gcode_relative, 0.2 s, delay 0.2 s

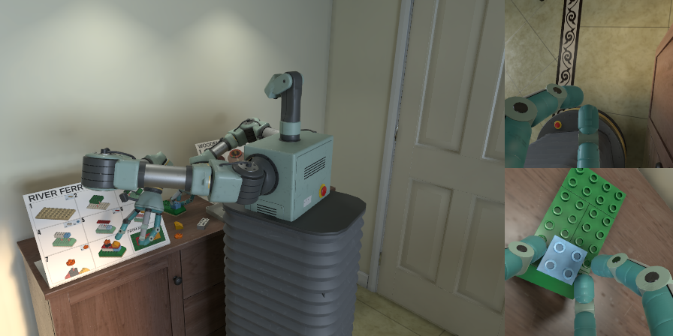R 622 -98 51, 56 -1 -83, 1 -100 2, 32, tips 0 -48 146, 10 5 147, -13 2 148. L 337 348 147, -16 51 -84, 96 29 -1, 56, tips 0 84 146, 12 -7 147, -9 -5 147. Base. Camera -526 1017 728, 53 -78 -32, -83 -56 1

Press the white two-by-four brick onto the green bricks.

T1 G91 G1 X-15.4 Y-25.2 Z33.5 A5.5 B2.0 C-8.8 S32.8
T1 M100 (middle) 8.0 1.0 -2.2
T2 G91 G1 X9.4 Y-31.0 Z-2.3 A-6.8 B3.7 C-13.4 S56.2
